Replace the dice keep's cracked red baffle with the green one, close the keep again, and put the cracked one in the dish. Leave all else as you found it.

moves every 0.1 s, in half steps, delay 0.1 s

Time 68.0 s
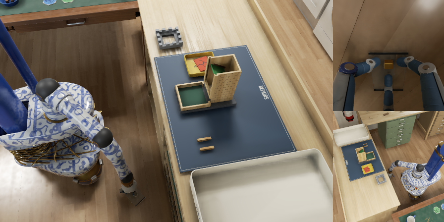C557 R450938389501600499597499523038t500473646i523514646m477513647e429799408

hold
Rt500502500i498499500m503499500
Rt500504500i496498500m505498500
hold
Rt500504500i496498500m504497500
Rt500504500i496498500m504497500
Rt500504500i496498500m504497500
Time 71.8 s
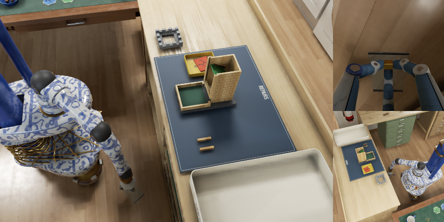C557 R450920389502600499597499523009t500483646i514509645m495502645e429781408

R498456501t500513494i485489491m514492490e500456500
R500454500e500456500
R500454500e500456500
R500454500e500456500
R500456500e500456500
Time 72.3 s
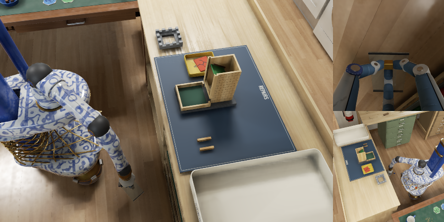C557 R450909389501600499597499523009t500484645i514509645m496502645e429769408

R500456500e500458500
R500456500e500456500
R500456500e500458500
R500454500e500454500
R500456500e500456500
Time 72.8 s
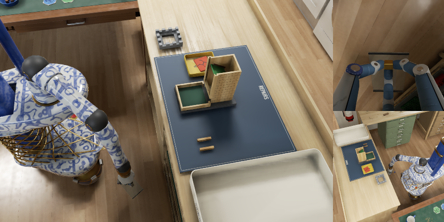C557 R450897389501600499597499523009t500484645i514509645m496502645e429757408

R500458500e500458500
R500458500e500460500
R500454500e500454500
R500454500e500456500
R500454500e500454500
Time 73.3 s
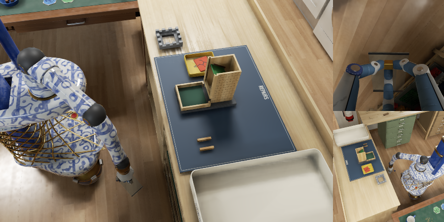C557 R450886389501600499597499523009t500484645i514509645m496502645e429746408

R500456500e500456500
R500458500e500458500
R500458500e500460500
R500456500e500456500
R500456500e500456500
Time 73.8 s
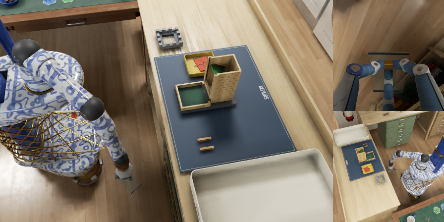C557 R450874389501600499597499523009t500484645i514509645m496502645e429735408

R500456500t500513493i486488490m513493491e500456500
R500454500e500454500
R500454500e500454500
R500456500e500456500
R500456500e500458500
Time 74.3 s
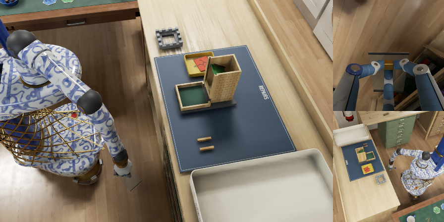C557 R450863389501600499597499523009t500484645i514509645m496502645e429723408

R500456500e500456500
R500458500e500458500
R500458500e500458500
R500458500e500460500
R500458500e500458500
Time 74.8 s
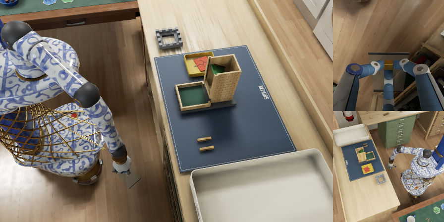C557 R450852389501600499597499523009t500484645i514509645m496502645e429712408

R500460500e500460500
R500460500e500460500
R500460500e500462500
R500464500e498466501
R500470500e495472504
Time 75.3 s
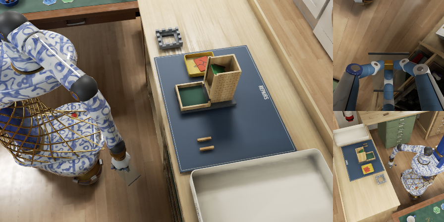C557 R450842389501600499597499523009t500484645i514509645m496502645e429702408

R500478500e497480503
R500484500e500488500
Rt500511494i488488492m510494493e502494499
Rt500509496i491490494m507496496
hold
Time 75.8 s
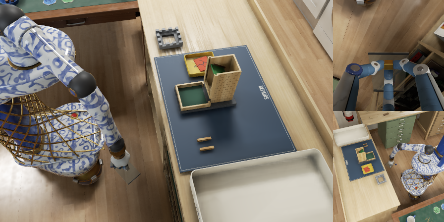C557 R450839389501600499597499523009t500483645i514508645m496502645e429700408

hold
R503464500500504500500
R503428500500510500500
R503398500502514499500t500510495i490490494m508495495
R502386499503516500500t500512494i488489492m510494493
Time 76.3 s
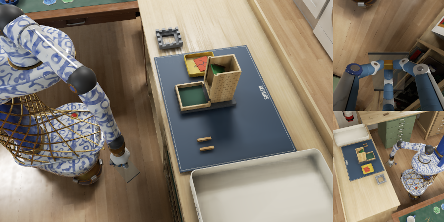C557 R451827389502600499598498518010t500483645i514508645m495502645e432686406

R502378499501518502500t500513493i486488491m512493492
R502376499501518502500t500514493i485488490m512493491
R502376499501518502500
R502376499501518502500m512493492
R502378499501518502500e497390531
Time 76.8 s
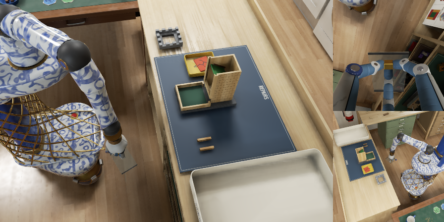C557 R451795389502600499600498502009t500484645i514508645m496502645e432654406

R503378500503518503500e494394539
R503378500503522503500
R504376502501524502500
R505376503501528502500
R505376506501534502500
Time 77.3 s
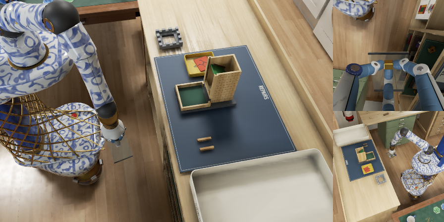C557 R452763389501600500598499482009t500484645i514508645m496502645e428628417

R506378508501540502500
R508378509501544502500
R509376511501548502500
R509378514500550503500
R509378514500552503500
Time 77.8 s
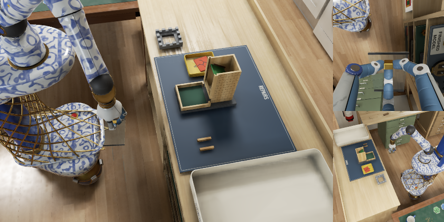C557 R453732392501600500583499445009t500484645i514508645m496502645e420608434

R510378512501552502500
R510376512503552500500
R512378514503552500500
R515382518507554496500
R522384523511556491500
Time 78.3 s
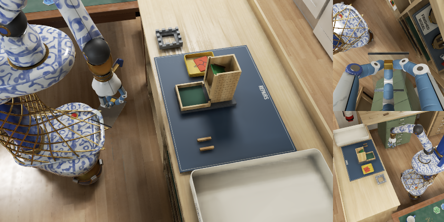C557 R456701396503600502550500413009t500484645i514508645m496502645e408597446

R527388527514556486500
R530394530517554483500
R534398531520554478500
R535406533522552476500
R529424528517544480500
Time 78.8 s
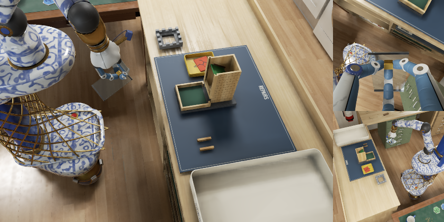C557 R465674404524597511504511401009t500484645i514508645m496502645e393590450

R520446520514532486500m511493493
R511472509508516491500
R504490505
hold
R500500500
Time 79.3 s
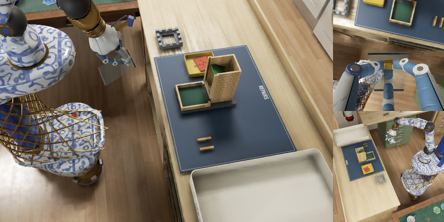C557 R468667407532594513490517402009t500484645i514508645m496502645e388588450

hold
hold
B502500500
B508498500
B516496500
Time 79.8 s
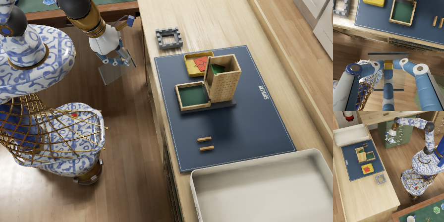C557 R469667407532594514490517402009t500484645i514508645m496502645e389588450

B525494500
B532493500
B538491500
Rt500510496i490491494m505496497 B542490500
B545490500
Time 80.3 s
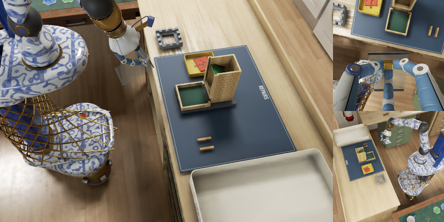C557 R486667406532594514490517402009t500483645i514508645m496502645e407588450

Rt500510495m505496496 B545490500
Rm506496496 B544490500
B541491499
B537492499
B530493500
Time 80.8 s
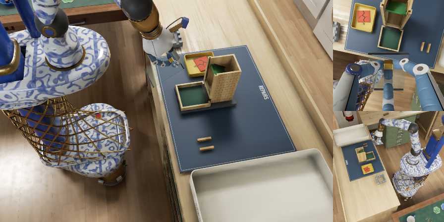C557 R509667406532594513490517402010t500483645i514508645m495502646e429588449

B522495500
B514497500
hold
hold
hold
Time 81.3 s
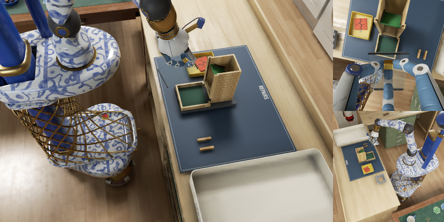C557 R516667405532594514490517402010t500483645i514508645m495502646e436588449

hold
hold
hold
R504496502502500496500
R526482512508506478500
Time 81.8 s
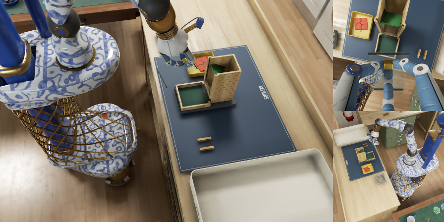C557 R516667406533593514490518402010t500483645i514508645m495502646e436588449

R549468524515510456500
R567456533521512438500t500511495i489490493m507495495
R578454536522514429500t500512494i487489492m509494494
R581468534520518428500t500514493i486488491m511493493
R578486531515520430500i485488490m511493492
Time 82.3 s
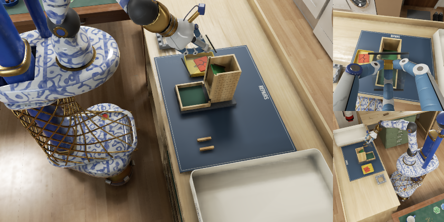C557 R534657414576562521494538408009t500483645i514508645m496502645e429586448

R566506520509520443500
R552518512504516455500
R528516502499510474500
R510506499498506488500
Rt500512494i488489492m508495495
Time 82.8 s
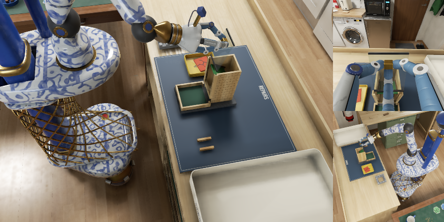C557 R545659417593534513497543410009t500484645i514508645m496502645e436588448

Rt500510495i490491494m505497497
hold
R500500500
Rm506496496
R500504500501500502500
R497508500501498504500
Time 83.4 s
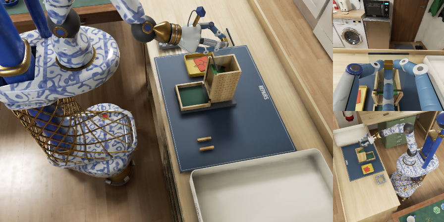C557 R545659417593534513497543410010t500483645i514508645m495502645e436588448

R496510501501498504500
R497510500
R500508500501500502500
R503506500
R503506500
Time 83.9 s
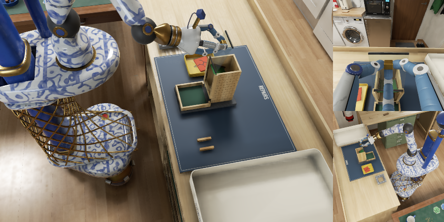C557 R545661417592536514496544410010t500483645i514508645m495502645e437588448

R501504502
R500502503
R500502503502498499500
R499502498503498497500
R496504495506498495500
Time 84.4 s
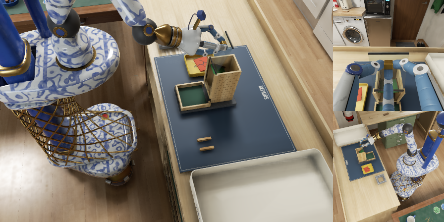C557 R545662417592536515497545410010t500483645i514508645m495502645e439589448

R492502494507498489500
R490502495507498486500
R490502495506498485500
R488502495504500483500
R489502496504500483500
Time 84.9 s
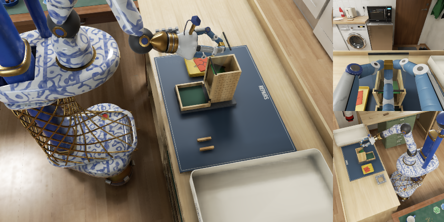C557 R543663416595525518503549413010t500483645i514508645m495502645e443590446

R487504498503500485500
R487504498501500486500
R489504499501500486500
R490504498502500487500
R490506498502500487500
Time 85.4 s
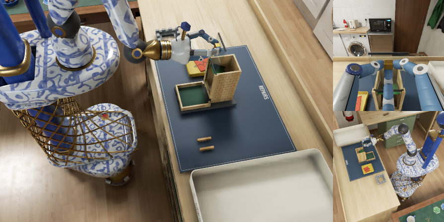C557 R540663415598511518510550414010t500483645i514508645m495502645e448593444

R492508499504498489500
R492510499502498490500
R493510498501500492500
hold
hold
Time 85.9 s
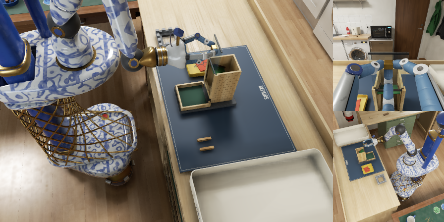C557 R538665415598503519514551415010t500483645i514508645m495502645e453596442

R500524500
R500550500
R500566500502500499500
R500568500e564548483
R500568500e562552484
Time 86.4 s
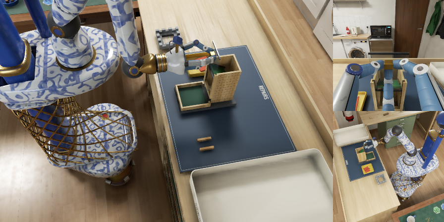C557 R538675415598502518515551415010t500483645i514508645m495502645e463603438

R500566500499500498500
R500556500
R500544500
R498530501
R498520501
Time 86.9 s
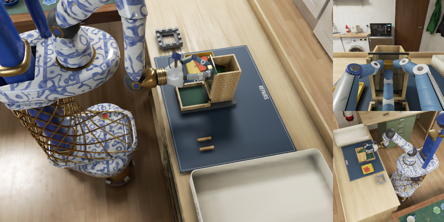C557 R538690415598502519515550415010t500483645i514508645m495502645e474614434

R500510500
hold
Rt500511494i490490493
Rt500513493i488489492m508496495
Rt500510495i490491494m507496496
R500502500t500504499i496497498m502499499
Rt500499500i501500500m499500500
R500502500t500499500i501501500m498501500
